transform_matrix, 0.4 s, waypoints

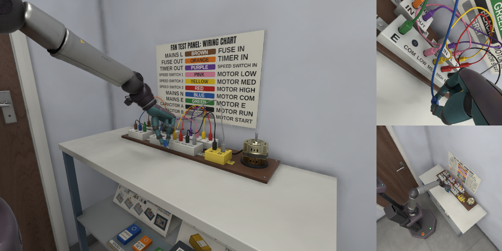R 586 -69 70, -20 -32 -93, 97 -20 -14, 1, tips 15 35 124, 16 58 126, 6 45 63, -10 42 56, -22 42 51. Base. Camera 107 -543 302, 77 59 -25, 60 -80 0
matrix: 0.137 0.970 -0.200 0.586 0.927 -0.196 -0.320 -0.069 -0.350 -0.141 -0.926 0.070; gripper: 0.001; thumb: 0.015 0.035 0.124; index: 0.016 0.058 0.126; middle: 0.006 0.045 0.063; ring: -0.010 0.042 0.056; little: -0.022 0.042 0.051
base: 0.000 0.000 0.000

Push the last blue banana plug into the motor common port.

matrix: -0.061 0.987 -0.146 0.598 0.983 0.085 0.165 -0.025 0.175 -0.134 -0.975 0.102; gripper: 0.000; thumb: 0.017 0.046 0.121; index: 0.018 0.046 0.122; ring: -0.010 0.042 0.057; little: -0.021 0.042 0.051
